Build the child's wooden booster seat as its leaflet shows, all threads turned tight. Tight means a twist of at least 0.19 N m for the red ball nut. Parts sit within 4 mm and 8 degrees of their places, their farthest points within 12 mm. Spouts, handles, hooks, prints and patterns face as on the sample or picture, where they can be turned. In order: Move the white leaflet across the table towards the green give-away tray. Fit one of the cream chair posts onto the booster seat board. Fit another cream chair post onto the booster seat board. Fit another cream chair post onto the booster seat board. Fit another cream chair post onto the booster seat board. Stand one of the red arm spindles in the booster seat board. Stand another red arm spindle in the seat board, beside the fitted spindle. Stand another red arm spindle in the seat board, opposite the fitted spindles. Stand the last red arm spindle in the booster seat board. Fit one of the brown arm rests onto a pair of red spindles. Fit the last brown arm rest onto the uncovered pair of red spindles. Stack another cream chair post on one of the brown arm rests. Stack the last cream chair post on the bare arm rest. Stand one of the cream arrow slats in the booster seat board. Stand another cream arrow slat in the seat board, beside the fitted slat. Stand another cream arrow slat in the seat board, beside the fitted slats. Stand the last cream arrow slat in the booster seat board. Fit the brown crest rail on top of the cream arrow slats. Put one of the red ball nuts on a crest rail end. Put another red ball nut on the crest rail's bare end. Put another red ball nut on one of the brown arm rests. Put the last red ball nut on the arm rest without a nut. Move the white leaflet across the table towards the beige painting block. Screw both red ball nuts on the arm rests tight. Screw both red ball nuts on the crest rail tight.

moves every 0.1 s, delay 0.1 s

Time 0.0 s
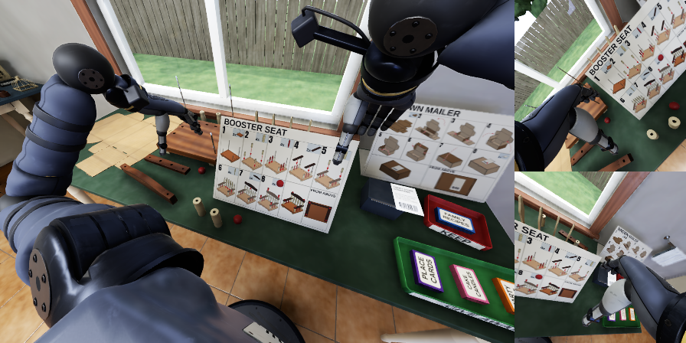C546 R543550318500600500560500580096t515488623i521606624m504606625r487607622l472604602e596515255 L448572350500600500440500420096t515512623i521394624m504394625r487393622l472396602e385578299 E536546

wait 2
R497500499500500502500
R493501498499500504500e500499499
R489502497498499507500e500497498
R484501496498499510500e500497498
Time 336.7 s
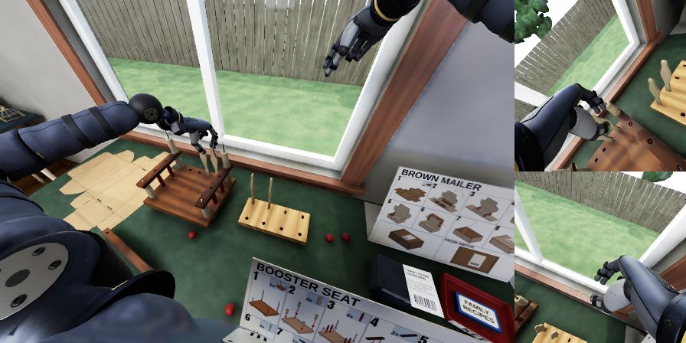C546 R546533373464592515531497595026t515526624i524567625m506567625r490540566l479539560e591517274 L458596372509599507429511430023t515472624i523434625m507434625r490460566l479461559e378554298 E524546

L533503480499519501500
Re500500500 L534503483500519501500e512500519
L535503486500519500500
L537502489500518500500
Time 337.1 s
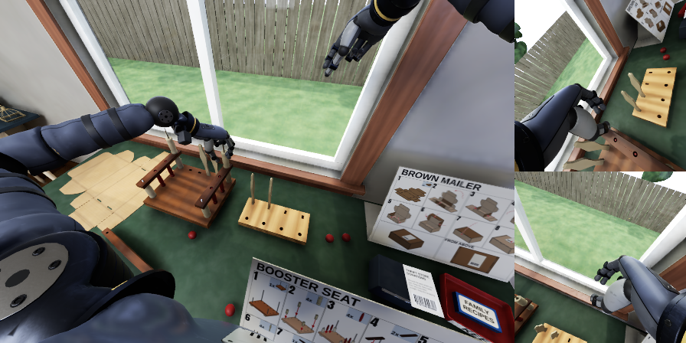C546 R546533373464592515531497595026t515526624i524567625m506567625r490540566l479539560e591517274 L474598362508600504410509457023t515472624i523434625m507434625r490460566l479461559e384554307 E524546

L538504491500518501500
L539503494500518501500
L540503495500518501500
L541503496500519501500e534502530
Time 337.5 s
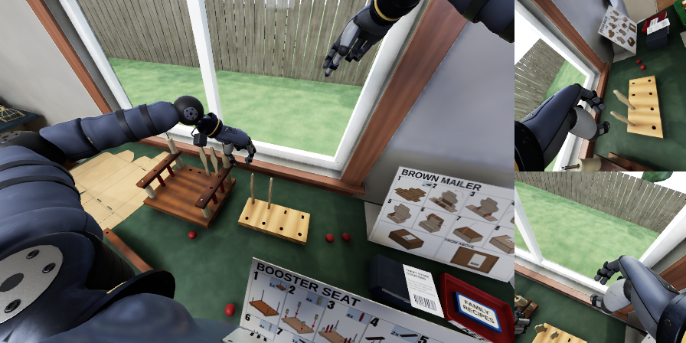C546 R546533373464592515531497595026t515526624i524567625m506567625r490540566l479539560e591517274 L491599358508600501402508484023t515472624i523434625m507434625r490460566l479461559e396556320 E524546

L540504496500519501500e536500528
L536506497500518501500e535503524
L530512497500518501500
L519523498500517500500
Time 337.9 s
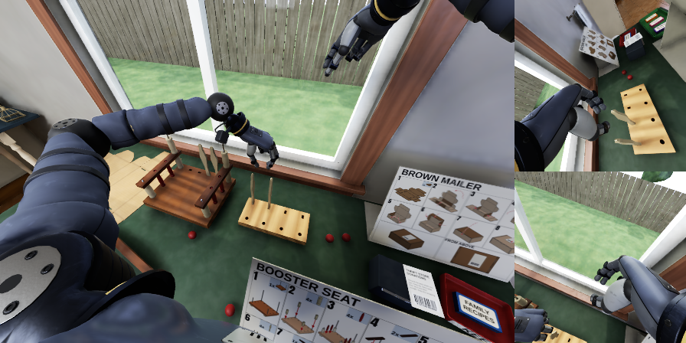C546 R546533373464592515531497595026t515526624i524567625m506567625r490540566l479539560e591517274 L508601357506600499401506513023t515472624i523434625m507434625r490460566l479461559e412557331 E524546

L508532500500515500500
L501530500500509500500
L500521500501504500500
L500511499
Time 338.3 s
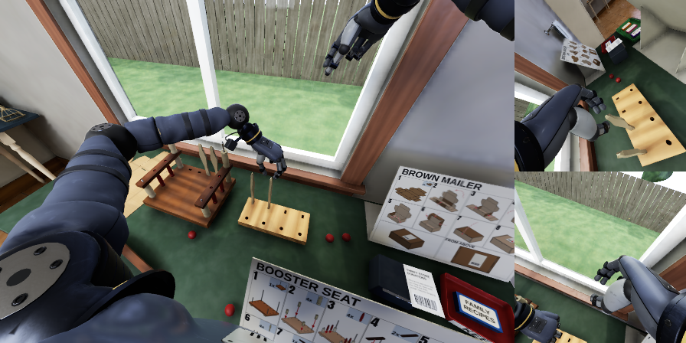C546 R546532373464592515531497595026t515526624i524567625m506567625r490540566l479539560e591517274 L512612356505600498405506530023t515472624i523434625m507434625r490460566l479461559e416563333 E524546

hold
hold
hold
hold
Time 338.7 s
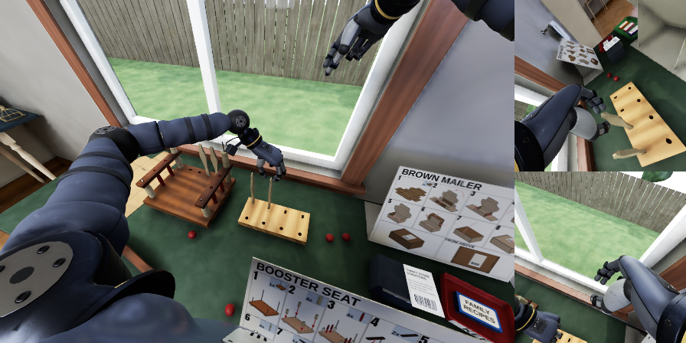C546 R546532373464592515531497595026t515526624i524567625m506567625r490540566l479539560e591517274 L512615356505600499405505531023t515472624i523434625m507434625r490460566l479461559e417564333 E524546

hold
L501508499
L502518499
L502525499
L501526499e504508500
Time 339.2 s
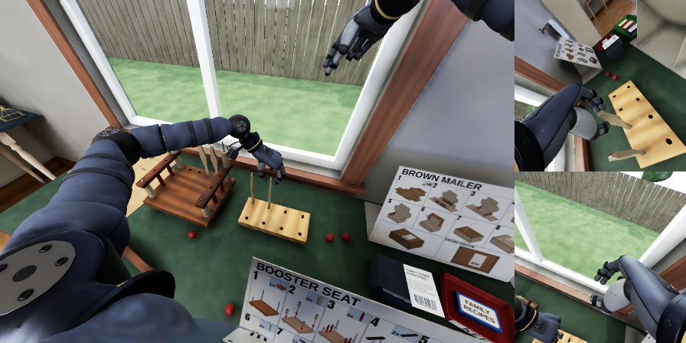C546 R546532373464592515531497595026t515526624i524567625m506567625r490540566l479539560e591517274 L512622356505600499405505531023t515472624i523434625m507434625r490460566l479461559e418567333 E524546

L501523499e503505500
L502518499
L501511499
hold
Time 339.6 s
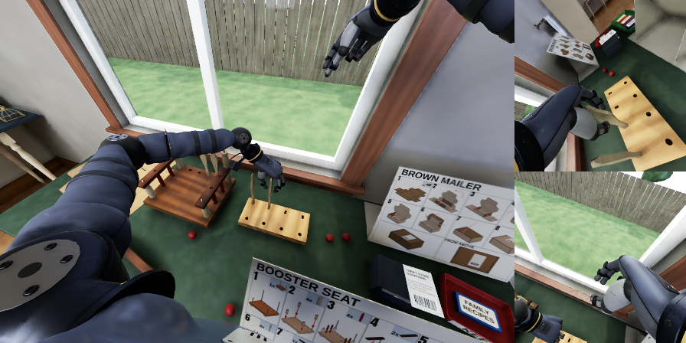C546 R546533373464592515531497595026t515526624i524567625m506567625r490540566l479539560e591517274 L513631356505600499405505531023t515472624i523434625m507434625r490460566l479461559e419570333 E524546

hold
Lt500497500i500503500m500503500
Lt500496500i500504500m500504500
Lt500496500m500504500
Lt500496500i500504500m500504500
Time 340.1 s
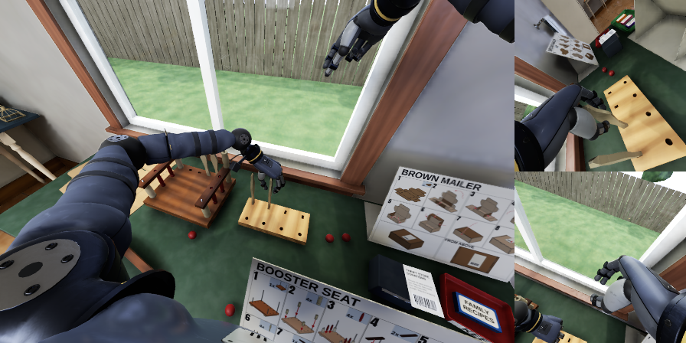C546 R546533373464592515531497595026t515526624i524567625m506567625r490540566l479539560e591517274 L513631356505600499405505531017t515469624i523437625m507437625r490460566l479461559e419570333 E524546

Lt500496500i500504500m500504500
Li500504500m500504500
Lt500496500i500504500m500504500
Lt499496500i500504500m500505500
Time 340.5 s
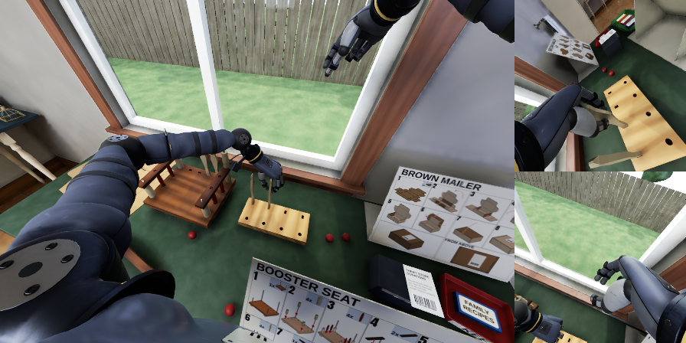C546 R546533373464592515531497595026t515526624i524567625m506567625r490540566l479539560e591517274 L513630356505600499405505531009t516465624i523442625m507442625r490460566l479461559e419570333 E524546

Li500504500m500505500
Lt500499500i501500500m499500500
Lt501495498i500501499m499501499
Lt501490497i499503499m499503498r500500497l500500498
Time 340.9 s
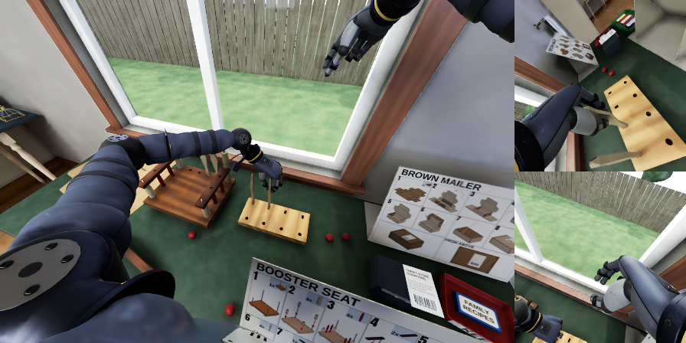C546 R546533373464592515531497595026t515526624i524567625m506567625r490540566l479539560e591517274 L513630356505600499405505531006t515464625i524443625m506444626r490460566l479461559e419570333 E524546

Lt501488496i498505498m500505497
Lr500500497l501500497
Li499506498m500506498r500500497
Ll501499498
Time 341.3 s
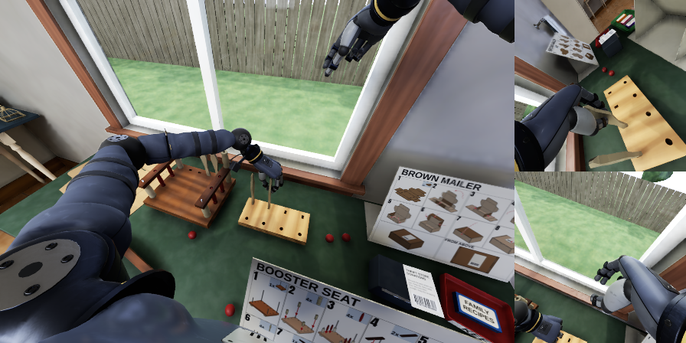C546 R546533373464592515531497595026t515526624i524567625m506567625r490540566l479539560e591517274 L513631356505600499405505531004t515462624i523444625m506444625r490460563l479461557e419570333 E524546

Lr500500497l500500498
L500498499r500500497l500500498
L500490499
L500479501r500499497l500499498
